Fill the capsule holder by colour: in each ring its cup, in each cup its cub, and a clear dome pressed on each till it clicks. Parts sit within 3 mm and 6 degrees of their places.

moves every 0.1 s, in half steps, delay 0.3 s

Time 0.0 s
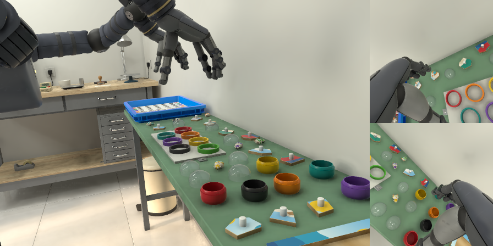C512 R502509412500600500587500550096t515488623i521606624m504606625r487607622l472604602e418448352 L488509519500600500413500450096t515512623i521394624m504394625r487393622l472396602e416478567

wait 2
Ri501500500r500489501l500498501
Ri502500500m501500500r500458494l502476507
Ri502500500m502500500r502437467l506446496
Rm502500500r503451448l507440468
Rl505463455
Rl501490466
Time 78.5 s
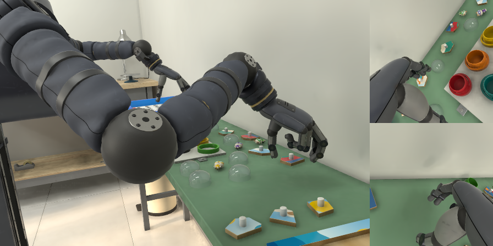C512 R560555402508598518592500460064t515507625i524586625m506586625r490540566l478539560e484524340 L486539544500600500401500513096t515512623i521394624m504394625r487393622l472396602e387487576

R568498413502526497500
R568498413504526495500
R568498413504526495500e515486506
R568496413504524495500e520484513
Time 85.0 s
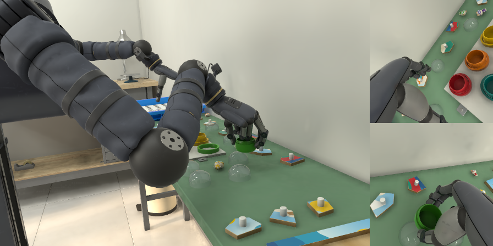C512 R533556444514596526589500454047t516514624i524575625m506577625r490543556l478542551e488539369 L486539544500600500401500513096t515512623i521394624m504394625r487393622l472396602e387487576

R439504584500488500500e497508573
R445508576500490500500e491510566
R461510555500492500500e489508547
R475512533e492506527
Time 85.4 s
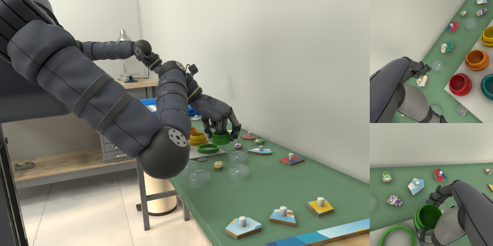C512 R519556463511596527593500462047t516514624i524575625m506577625r490543556l478542551e488541385 L486539544500600500401500513096t515512623i521394624m504394625r487393622l472396602e387487576

R489508514t500516498
hold
R500500500
hold
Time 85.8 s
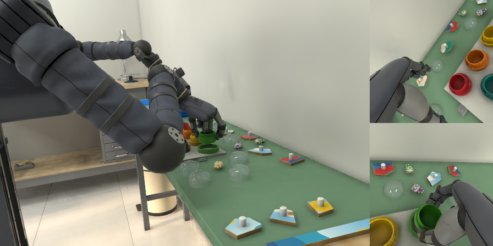C512 R513559471510596527594500465047t516514624i524575625m506577625r490543556l478542551e486543392 L486539544500600500401500513096t515512623i521394624m504394625r487393622l472396602e387487576

hold
R500508497
R500516497
R501522498
R501524498
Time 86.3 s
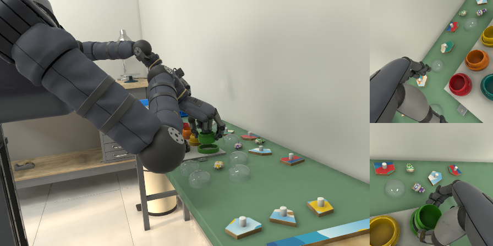C512 R513559471510596527594500466047t516514624i524575625m506577625r490543556l478542551e486543392 L486539544500600500401500513096t515512623i521394624m504394625r487393622l472396602e387487576

R501520498
R500512500
hold
hold
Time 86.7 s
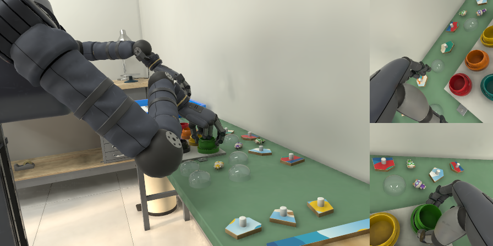C512 R514564471510596527594500465047t516514624i524575625m506577625r490543556l478542551e484544390 L486539544500600500401500513096t515512623i521394624m504394625r487393622l472396602e387487576

Rt500508499i500496499m500496499
Rt500499500i500499500m500499500
Rt500498500i500502500m500501500
Rt500498500i500503500m500503500
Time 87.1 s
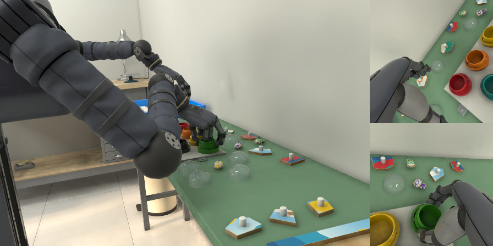C512 R514564471511596527594499465047t516514624i524575625m506577625r490543556l478542551e484544390 L486539544500600500401500513096t515512623i521394624m504394625r487393622l472396602e387487576

Rt500497500i500504500m500504500
R498502499t500493500i500510500m500509501r500499502l500499501
Rt499496500m500510501r500498506l501498505
Rm500510501r500499504l500499503
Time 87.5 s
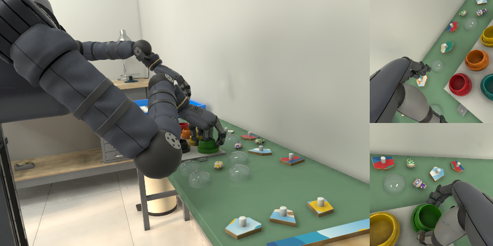C512 R514564471511596527594500465052t516511624i524578625m507579624r490543556l478542551e484544390 L486539544500600500401500513096t515512623i521394624m504394625r487393622l472396602e387487576

Rm500502500l501499505
Rt500501500m500499500r500499505l501499504
R500496500m500498500r500499505
R500492500r500499504l500500502
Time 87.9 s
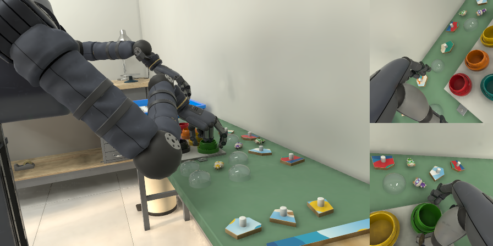C512 R513564471510596527594500465066t515507624i524586625m507589625r490541560l478540555e484545390 L486539544500600500401500513096t515512623i521394624m504394625r487393622l472396602e387487576

R502480497500498500500r500500502
R506468492499494502500l500500501
R513460482496490502500
R521460473493482502500
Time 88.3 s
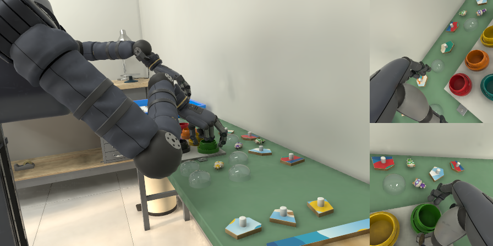C512 R513563471510596527594500466064t515507624i524587625m507587625r490540565l478539559e484544390 L486539544500600500401500513096t515512623i521394624m504394625r487393622l472396602e387487576

R527460468492478501500e532468461
R528464463492476501500
R525470467492480501500
R517480478494486501500
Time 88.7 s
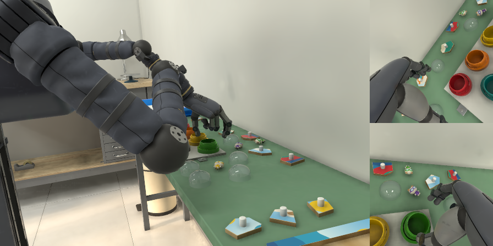C512 R517554466506597524597500477064t515507624i524587625m507587625r490540566l479539559e490539385 L486539544500600500401500513096t515512623i521394624m504394625r487393622l472396602e387487576

R508488489497492500500
R504496495
hold
hold
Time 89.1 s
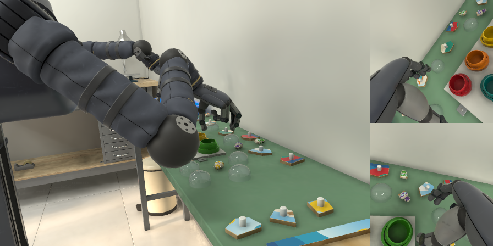C512 R521549460502598520599500489064t515507624i524587625m507587625r490540566l479539559e493535379 L486539544500600500401500513096t515512623i521394624m504394625r487393622l472396602e387486576

hold
Rt500499500i499501500m500499500
Rt500495501i498506501m499489498
Rt500488500i495512500m498466480
Rt500484499i494515499m499461461
Rt500486498i493512498m501473459
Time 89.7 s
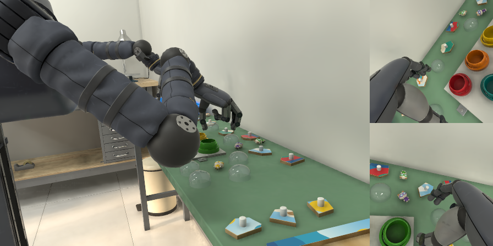C512 R521549460502598520599500489065t515507625i524587626m507586625r490540566l479539559e493535379 L486539544500600500401500513096t515512623i521394624m504394625r487393622l472396602e387486576

hold
Ri498502499m501497490
Rm500499494
Rm500500495
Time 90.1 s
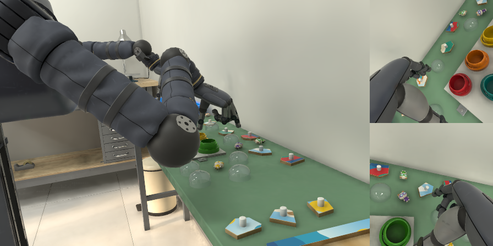C512 R521549460502598520599500489070t515489623i516605624m506544583r490540566l479539559e493535379 L486539544500600500401500513096t515512623i521394624m504394625r487393622l472396602e387486576

R502500497499496502500t500508501i500492501 L499500504
R508500489497492500500t500512501i500488501 L495500514
R518502476494486501500t500515501i500489500 L490498530
R527504461490476500500t500513500 L483498550
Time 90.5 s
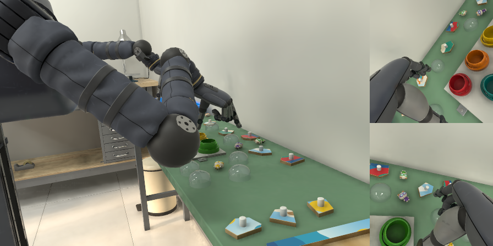C512 R521549460502598520599500489070t515488623i515603624m506543575r490540566l479539559e493535379 L486539544500600500401500513096t515512623i521394624m504394625r487393622l472396602e387486576

R536506452488468499500t500513500i500492499 L480498563
R540506447488466499500t500513500i500488500 L479498564
R541506446488466499500t500512500i500488500 L483498555
R541506446487464498500t500510500i500488500e501464433 L488500539
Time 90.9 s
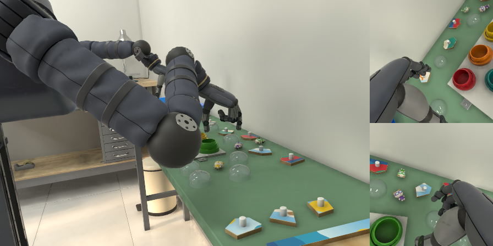C512 R526550454499599515600500503046t515506624i515589625m506543574r490540566l479539559e494531369 L483539552500600500401500513096t515512623i521394624m504394625r487393622l472396602e381484575

R540506447488464496500t500509500i500488500e498462436 L493500522
R539506445488464496500t500508500i500495500 L496500509502500501500
R539508445488464493500t500502500i500495500
R539508445488466493500t500503500i500497500 L501500498
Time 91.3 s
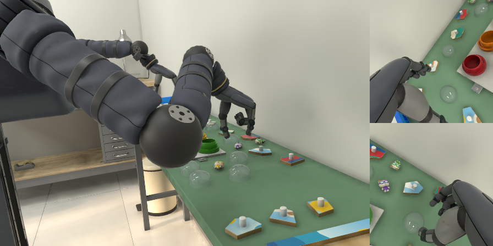C512 R534552442498600505596500529023t515520624i515574625m506543574r490540566l479539559e493524354 L480539562500600500401500513096t515512623i521394624m504394625r487393622l472396602e377483574

R538506446490466493500t500502499i500496499
R538506446490464493500t501508498i501492498m500500498r500500498l500500498
R537508445489464492500t500501500i500498500m500501500r499500500l501500500
R537508445490464490500t500504499i500495499m500500499r500500499l500500499
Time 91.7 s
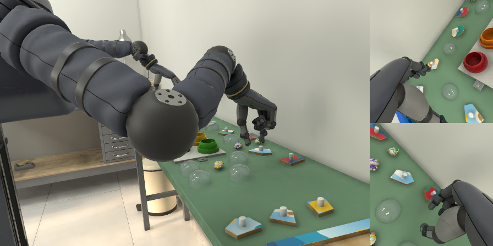C512 R543553430502600496585500553015t515525624i515568626m506543574r490540566l479539559e491518344 L480539563500600500401500513096t515512623i521394624m504394625r487393622l472396602e377483574

R539508445491466488500t500508498i501491498m500500497r500500497l500500498
R539508445491466488500t499498501i499503501m500500501r500500501l500500501
R537508445493464490500
R537506445493464490500r500500502
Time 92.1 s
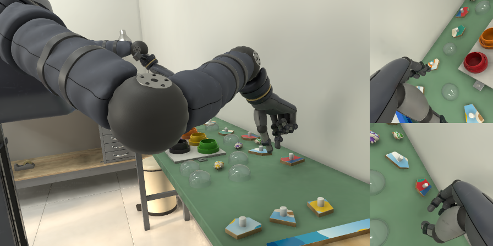C512 R551555418511599490568500574007t516530623i516562624m506543573r490540565l479539558e488513336 L480539563500600500401500513096t515512623i521394624m504394625r487393622l472396602e377483574

R538506443494464488500
R538508443494464488500
R536508442495464486500
R536508442495464486500
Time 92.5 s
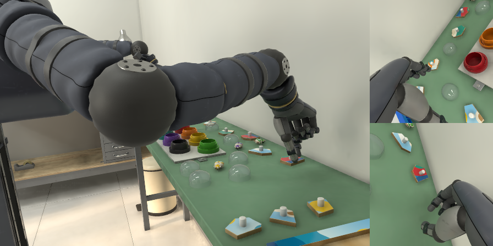C512 R560556406521597489546500589012t514528624i515566626m506544574r490540566l478539560e485509331 L480539563500600500401500513096t515512623i521394624m504394625r487393622l472396602e377483574

R538508443496464485500
R538508443498464486500
R538508443498464486500
R539508442498464486500
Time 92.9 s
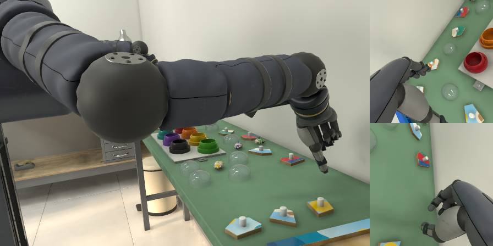C512 R568558393533594493522500598012t514527625i515566626m506544574r490540566l479539560e484508330 L480539563500600500401500513096t515512623i521394624m504394625r487393622l472396602e377483574

R538508443498464486500
R537508445500466487500
R531506453501472488500
R521504468502480491500
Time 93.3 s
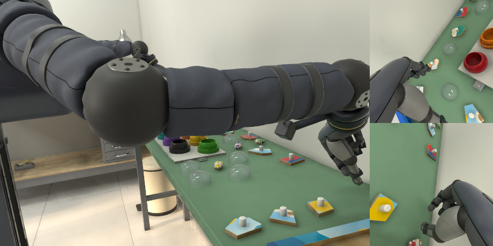C512 R577559381543590502496500600012t514527625i515566626m506544574r490540566l479539560e486511333 L480539563500600500401500513096t515512623i521394624m504394625r487393622l472396602e377483574

R510502483499488494500
R505500494
hold
hold
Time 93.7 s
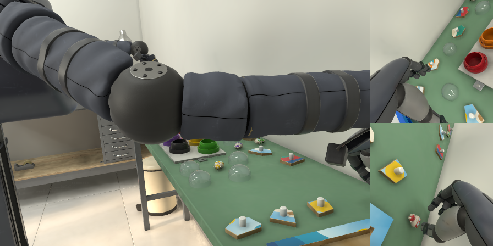C512 R582560373548587512477499597012t514527625i515566626m506544574r490540566l479539560e491511339 L480539563500600500401500513096t515512623i521394624m504394625r487393622l472396602e377483574

R501510498
R500524497
R501538498500498500500
R501542498
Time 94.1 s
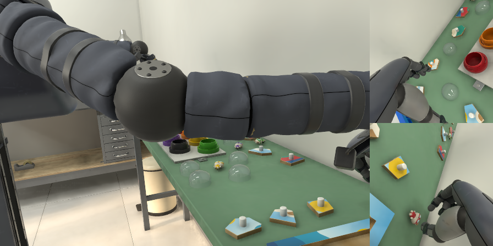C512 R583561372549586512476500597012t514527625i515566626m506544574r490540566l479539560e491511339 L480539563500600500401500513096t515512623i521394624m504394625r487393622l472396602e377483574

R500532500
R500518500
R500508500
hold
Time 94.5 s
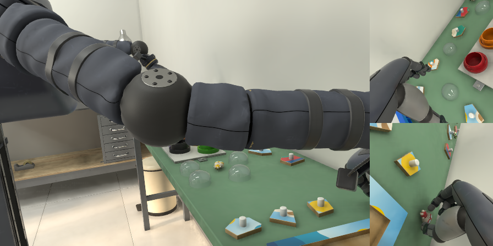C512 R583569372549586512475500597012t514527625i515566626m506544574r490540566l479539560e492514342 L480539563500600500401500513096t515512623i521394624m504394625r487393622l472396602e377483574

R500502500499500502500
hold
hold
Rt501506500i501495500
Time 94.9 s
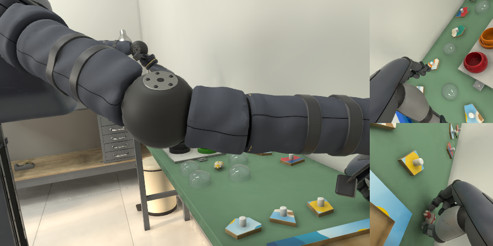C512 R583570372549587512475500597012t514527625i515566626m506544574r490540566l479539560e492514343 L480539563500600500401500513096t515512623i521394624m504394625r487393622l472396602e377483574

Ri501494500
Rt501506500i501493500
Rt500502499i500495499
Rt500505499i501493498m500500498r500501498l500500498
Rm500500497r500500497
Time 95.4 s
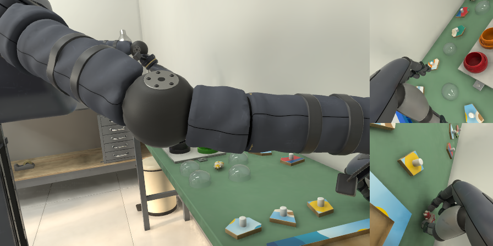C512 R583569372548587512475500597006t515532625i515563626m506544574r490540566l479539560e492514343 L480539563500600500401500513096t515512623i521394624m504394625r487393622l472396602e377483574

Rt500506498i501493498m500500497r500500497l501500497
R500500497m500500497r500500497
R500494500m500500497l501501498e499490492
R496480509499502502500t501505499i501495499m500500497r500501498l500501498
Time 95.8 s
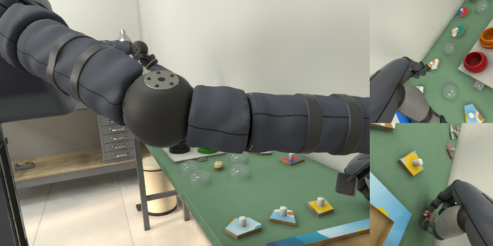C512 R583569372548587512475500597005t515533625i515561626m506544572r490540564l478539558e492514343 L480539563500600500401500513096t515512623i521394624m504394625r487393622l472396602e377483574

R488466523500504503500
R473464549500508507500
R461468571499512512500
R454478588498514513500
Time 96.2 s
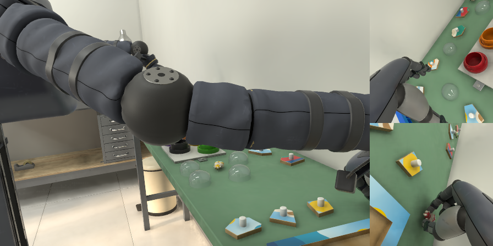C512 R582567374548587511476500597005t515532624i516561626m506544568r490541561l479540555e491512339 L480539563500600500401500513096t515512623i521394624m504394625r487393622l472396602e377483574

R448488596498516516500
R448492599498516516500
R448492599498516516500e507496508
R448492599501518516500e513494512
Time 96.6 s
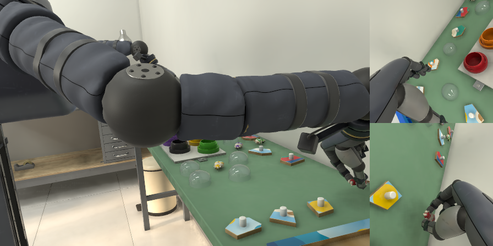C512 R574561389541591506485501599005t515533624i516561626m506544568r490541560l479540555e488512335 L480539563500600500401500513096t515512623i521394624m504394625r487393622l472396602e377483574

R448494599501518516500e516504522
R448494599501516516500e518510529
R446494597502516517500e521510536
R446494597502518517500
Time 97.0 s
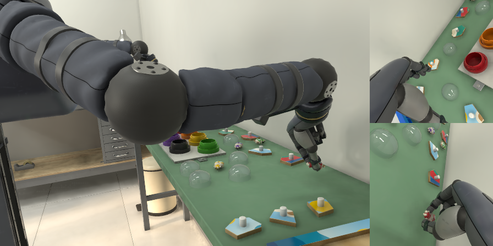C512 R562560410531595500498501600005t515533624i516561626m506544568r490541560l479540555e490511338 L480539563500600500401500513096t515512623i521394624m504394625r487393622l472396602e377483574

R446492597502518517500
R448494596502516517500
R449494597502516517500
R449494597504516515500
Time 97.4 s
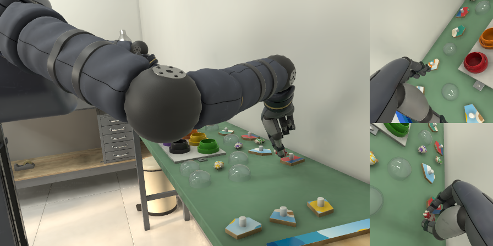C512 R551559432519598498510500599005t515533624i516561626m506544568r490541560l479540555e495514347 L480539563500600500401500513096t515512623i521394624m504394625r487393622l472396602e378482574

R448494596504518515500
R446494595504518515500
R448494596504516515500e517512570
R448494596506516515500e513512572
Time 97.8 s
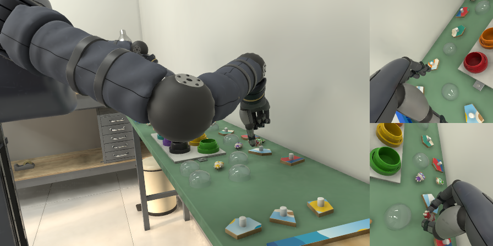C512 R539558453507600499522500598005t515533624i516561626m506544568r490541560l479540555e499518360 L480539563500600500401500513096t515512623i521394624m504394625r487393622l472396602e378482574

R449494597506516515500
R448494596506516515500
R446496595506516515500
R446496595506518515500
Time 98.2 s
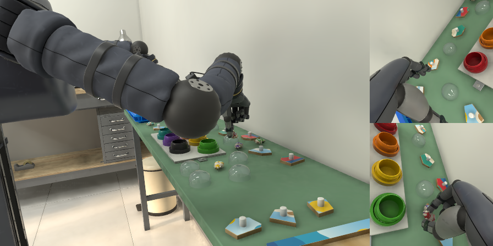C512 R528557474496600502534500594005t515533624i516561626m506544568r490541560l479540555e502521376 L480539563500600500401500513096t515512623i521394624m504394625r487393622l472396602e377483574

R448496596508518513500
R448494596508516513500
R447494593508516513500
R447494593509516512500e476504578
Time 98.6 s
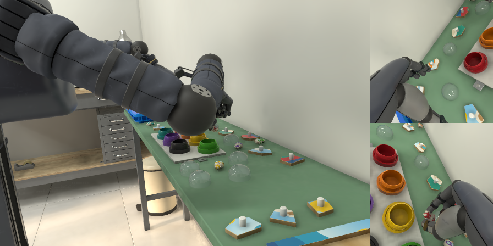C512 R516555495485599507546500589005t515533624i516561626m506544568r490541560l479540555e500525394 L480539563500600500401500513096t515512623i521394624m504394625r487393622l472396602e377483574

R447496593510516513500e475498576
R448494591510516513500e484480571
R452494584509516512500e495464564
R466496562507512508500e502462547
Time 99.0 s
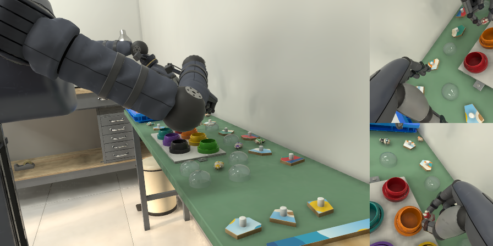C512 R505554516477596515556500583005t515533624i516561626m506544568r490541560l479540555e496525411 L480539563500600500401500513096t515512623i521394624m504394625r487393622l472396602e377483574

R478498539505508504500e503472530
R490498517e502484514
hold
hold
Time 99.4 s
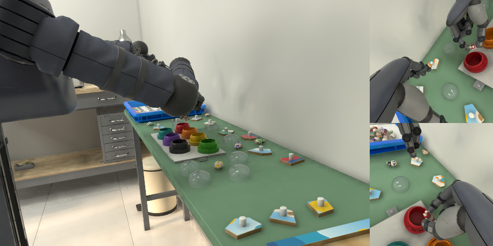C512 R496554532472593523564500577005t515533624i516561626m506544568r490541560l479540555e495518422 L480539563500600500401500513096t515512623i521394624m504394625r487393622l472396602e377483574

hold
R501506498
R501512498e504494498
R501520498e505492496
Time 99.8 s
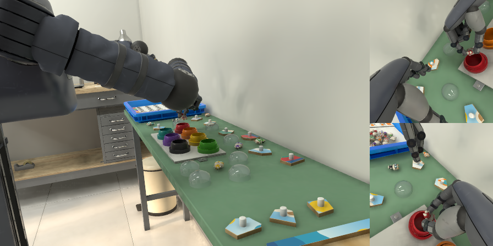C512 R495553533472593524565500576005t515533624i516561626m506544568r490541560l479540555e495518422 L480539563500600500401500513096t515512623i521394624m504394625r487393622l472396602e377483574

R503524500e505494496
R501524498e504496498
R501520498e503496500
R501514498e504492498
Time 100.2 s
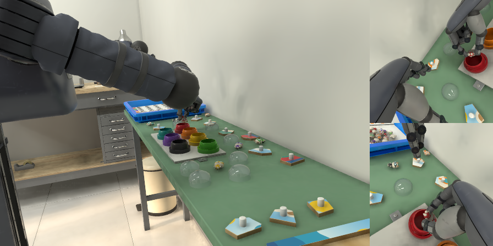C512 R495557533472593524564500576005t515533624i516561626m506544568r490541560l479540555e496517422 L480539563500600500401500513096t515512623i521394624m504394625r487393622l472396602e377483574

R500508500502500501500t501504499i500496499e506490499
Rt500501500i500499500
Rt500499500i500501500
Rt500498500i500502500
